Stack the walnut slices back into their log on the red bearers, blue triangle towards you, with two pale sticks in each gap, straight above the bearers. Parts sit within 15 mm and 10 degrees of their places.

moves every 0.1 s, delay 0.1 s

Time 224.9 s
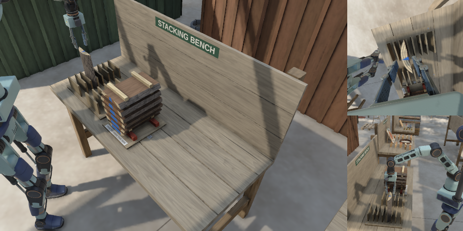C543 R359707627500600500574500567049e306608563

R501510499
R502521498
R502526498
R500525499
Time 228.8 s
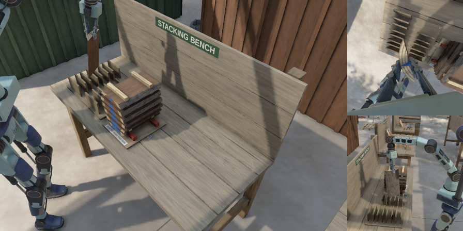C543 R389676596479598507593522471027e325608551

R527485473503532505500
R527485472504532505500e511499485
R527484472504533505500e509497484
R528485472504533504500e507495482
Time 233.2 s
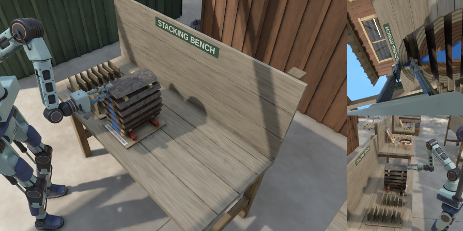C543 R421707513574503567498600498027e358624500

R499504500e503506492
R499502500499500501500e500502499
hold
hold
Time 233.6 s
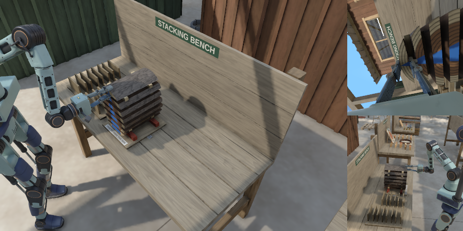C543 R421709513574500567500600500027e360627496

R500500500500500501510
R500500500500500501509
hold
hold
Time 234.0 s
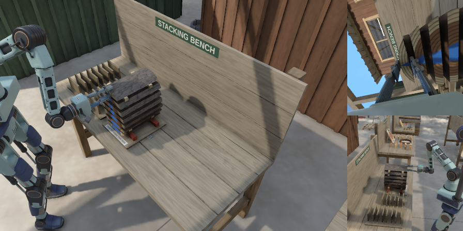C543 R420709513574499567500600501037e360627496

R499501499
R493501494e498499490
R486501487e495497478
R481501482e492495469
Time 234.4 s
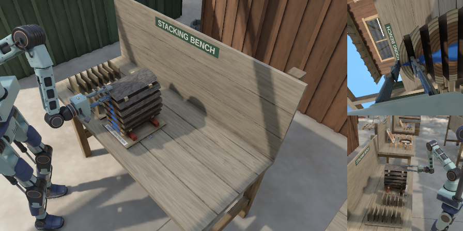C543 R419709512574500567500600500036e359627494

R481500482e490495467
R489500489e493497479
R497499497
R500500501499499500500
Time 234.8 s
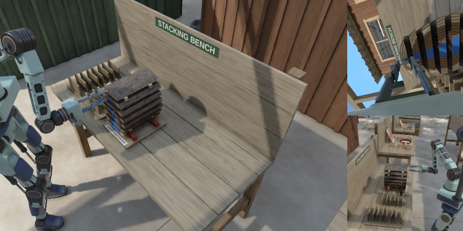C543 R412709505574500567500600501036e356625482

hold
R499499499500500499540
R494497494500500500540e494496489
R487493488500500500540e488491481
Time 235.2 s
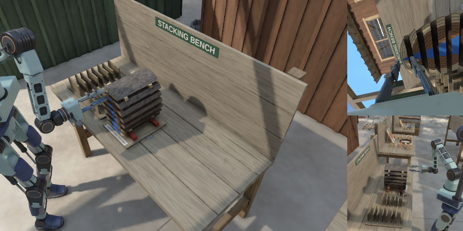C543 R412709505574500567500600500037e356625482

R482486483500500500535e485487484
R481480482e480481485
R483475485e475476486
R487472488e475476493
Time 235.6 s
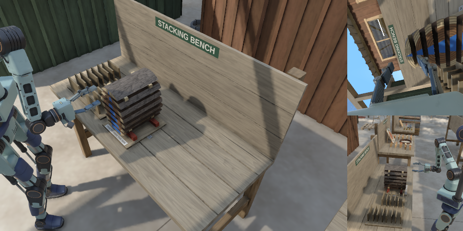C543 R405704499574500567500600500080e349618475

R492474493
R497481497
R500489499
hold
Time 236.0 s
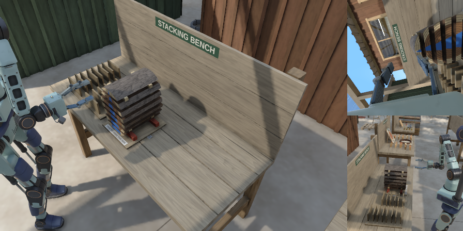C543 R401693496574500567500600500080e340609474

hold
hold
hold
hold
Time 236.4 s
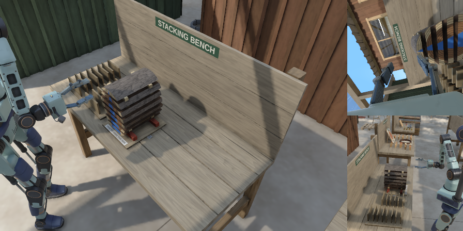C543 R401692495574500567500600500080e339608475

hold
hold
hold
hold
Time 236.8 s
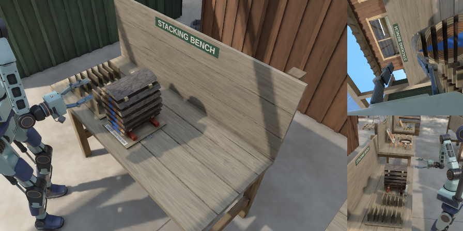C543 R401692495574500567500600500080e339609475

hold
hold
hold
hold
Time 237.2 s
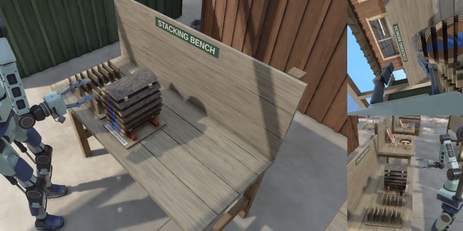C543 R401692495574500567500600500080e339609475

done
